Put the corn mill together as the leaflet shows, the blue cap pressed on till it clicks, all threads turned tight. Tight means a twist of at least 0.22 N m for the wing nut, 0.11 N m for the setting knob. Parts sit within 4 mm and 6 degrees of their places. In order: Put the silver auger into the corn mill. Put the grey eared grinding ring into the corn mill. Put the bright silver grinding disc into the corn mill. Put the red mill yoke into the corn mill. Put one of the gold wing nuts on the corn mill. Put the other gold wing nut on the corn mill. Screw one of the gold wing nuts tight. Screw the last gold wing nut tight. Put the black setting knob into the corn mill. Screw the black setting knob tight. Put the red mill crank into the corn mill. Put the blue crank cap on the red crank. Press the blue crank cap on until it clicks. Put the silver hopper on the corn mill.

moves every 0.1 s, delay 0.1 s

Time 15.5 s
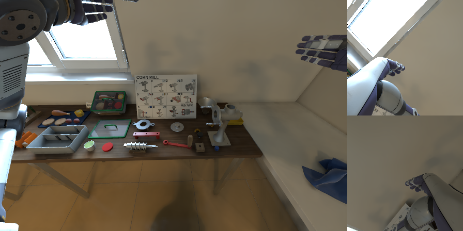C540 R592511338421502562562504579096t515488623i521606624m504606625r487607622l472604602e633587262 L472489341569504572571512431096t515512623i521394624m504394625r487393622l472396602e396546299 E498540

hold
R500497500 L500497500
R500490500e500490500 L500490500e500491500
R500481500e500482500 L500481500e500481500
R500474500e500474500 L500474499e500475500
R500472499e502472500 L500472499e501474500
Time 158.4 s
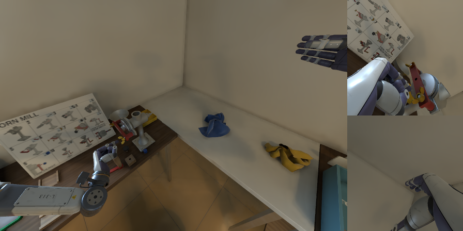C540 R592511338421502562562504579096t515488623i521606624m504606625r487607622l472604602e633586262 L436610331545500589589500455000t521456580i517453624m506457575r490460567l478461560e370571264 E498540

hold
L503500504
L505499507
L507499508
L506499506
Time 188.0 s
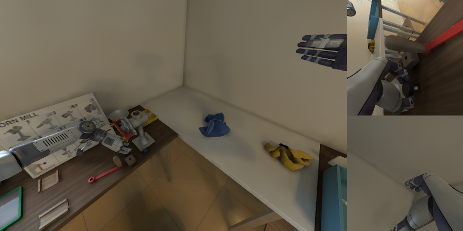C540 R592510338421502562562504579096t515488623i521606624m504606625r487607622l472604602e633586262 L431645347525587543414500551031t515476625i523430626m506429626r490460566l478461560e374574271 E498540

Lt500495500i500507500m500505500
Lt500500499i500502499m500506499
Lt501492498i500505499m500503499l500500499
Lt502484496i499506498m500504498r500500497l500500497
Lt502478494i499509497m500506497l501500497
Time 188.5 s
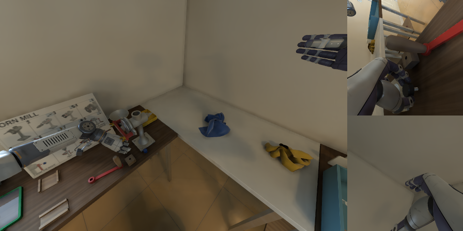C540 R592510338421502562562504579096t515488623i521606624m504606625r487607622l472604602e633586262 L431645347525587543414500551026t515475625i524434626m506433626r490460566l478461559e374574271 E498540

Lt502481495m500507497r500500497
L500496500t501482495i498511497m500509497r500500497l501499498
L500490500l501499498
L497485500500498497500r500500497l500500498
L493483500498494493500m500508497r500499497l500500498
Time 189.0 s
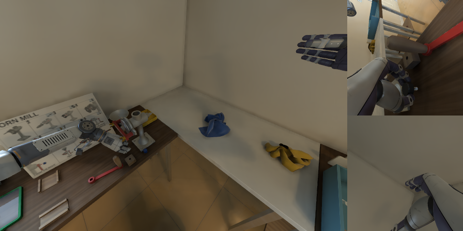C540 R592510338421502562562504579096t515488623i521606624m504606625r487607622l472604602e633586262 L431642348526587543414500551024t515473624i524434626m506433625r490460561l479460555e374573270 E498540

L487486499496490490500
L485491500495488488500r500499497l500499498
L483496499494487487500
L484497499494486486500
L485497498494486486500r500499499l500499499
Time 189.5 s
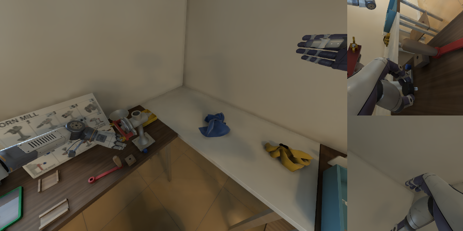C540 R592510338421502562562504579096t515488623i521606624m504606625r487607622l472604602e633586262 L425637347534584542408520534024t515473624i524434626m506433625r490459557l478459552e371574264 E498540

L488498498495486486500
L489498498495487486500
L490498497494487486500e497509483
L491497496494486486500e497511482
L492497496494486486500e497511480
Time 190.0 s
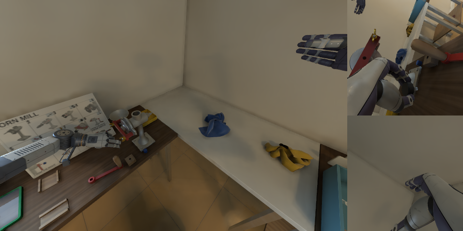C540 R592511338421502562562504579096t515488623i521606624m504606625r487607622l472604602e633586262 L420636346544579543411544510024t515473624i524434626m506433625r490458556l478458551e369577256 E498540

L494496495495486486500e497510481
L496497495495487486500e499514479
L497496494494487486500e501518475
L498496494494487486500e503522473
L499495493494486486500e504522471
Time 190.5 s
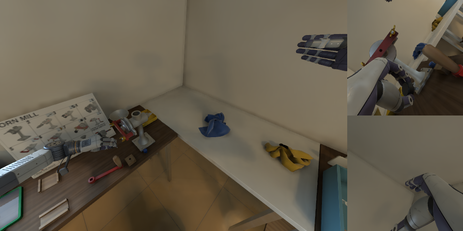C540 R592511338421502562562504579096t515488623i521606624m504606625r487607622l472604602e633586262 L417634344551572546424564484024t515473624i524435626m506433625r490458556l478458551e369585245 E498540

L500496494495486486500e506523471
L500495494495486487500e507522472
L501495494495486486500e509522472
L502494494494486486500e510520472
L502494493494486486500e512520472
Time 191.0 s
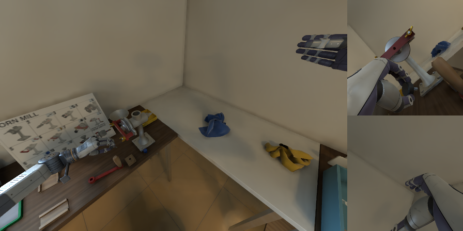C540 R592511338421502562562504579096t515488623i521606624m504606625r487607622l472604602e633586262 L418631341556564553448576462024t515473624i524435626m506433625r490458556l478458551e372595231 E498540

L503494493494487486500e513519472
L504492492495487486500e514518472
L506491492495487487500e514517473
L506490492495486487500e516516472
L506490493494486486500e518517474
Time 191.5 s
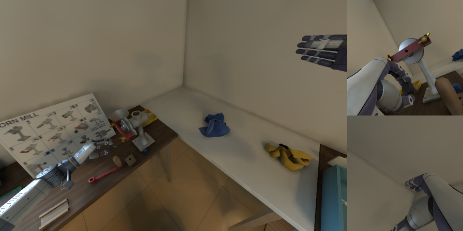C540 R592511338421502562562504579096t515488623i521606624m504606625r487607622l472604602e633586262 L420627337557557560477581446024t515473624i524435626m506433625r490458556l478458551e379604217 E498540

L506489494494486486500t503482495r499499499e520517476
L506489494494487486500e520516478
L505488494495487486500e520514480
L505488495495487486500e518512482
L505486496495486487500e516510484
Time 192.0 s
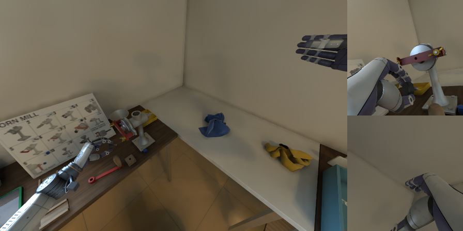C540 R592511338421502562562504579096t515488623i521606624m504606625r487607622l472604602e633586262 L422621335555549567510576436024t516473624i524434626m506433625r489457556l478458551e388611206 E498540

L504484497494486487500e512507488
L503482498494486486500e508503491
L502481499495487486500e503500495
L501480500495487486500
L502480503495487487500
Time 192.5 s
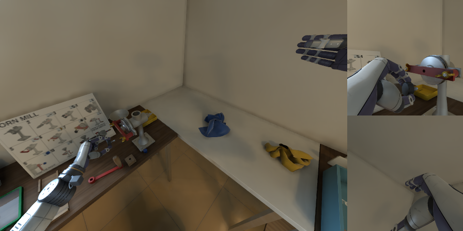C540 R592511338421502562562504579096t515488623i521606624m504606625r487607622l472604602e633586262 L424612334549544575542564435024t516473624i524434626m506433625r489457556l478458551e391612202 E498540

L505481508495488489500e487495517
L509486511496492492500e485495523
L510493512498496496500e488497522
L509498509e495500516
hold
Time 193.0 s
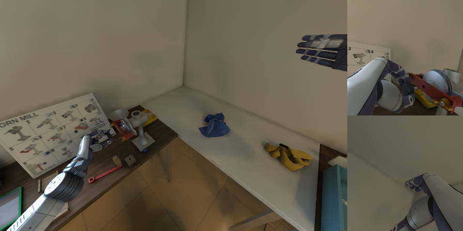C540 R592511338421502562562504579096t515488623i521606624m504606625r487607622l472604602e633586262 L427605338544542579560552439024t516473624i524434626m506433625r489457556l478458551e386611211 E498540

L501500501t501482495
hold
hold
L501501502503502497500e503503499
L502502504505504495500
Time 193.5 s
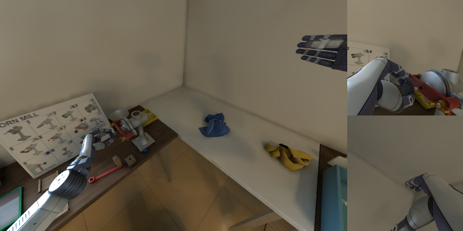C540 R592511338421502562562504579096t515488623i521606624m504606625r487607622l472604602e633586262 L427605339544542579559553439024t515473624i524434626m506433625r489457556l478458551e387611211 E498540

L503502504504504496500e504505501
L503500503e499500504
Le496497503
L500500501
hold
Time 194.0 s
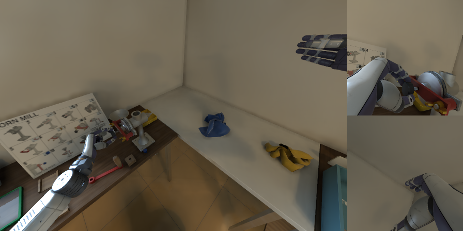C540 R592511338421502562562504579096t515488623i521606624m504606625r487607622l472604602e633586262 L429606340549536579559553439024t515473624i524434626m506433625r489457556l478458551e387612212 E498540

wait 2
L501500500
L502499500500499500500
L503499501
L503499502
L502500502
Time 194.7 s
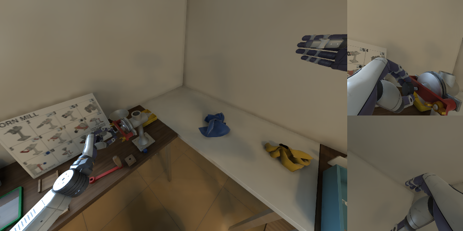C540 R592511338421502562562504579096t515488623i521606624m504606625r487607622l472604602e633586262 L429605341549536580560553440024t515473624i524434626m506433625r489457556l478458551e387613213 E498540

hold
hold
hold
L501500501
L502500502
L503500503
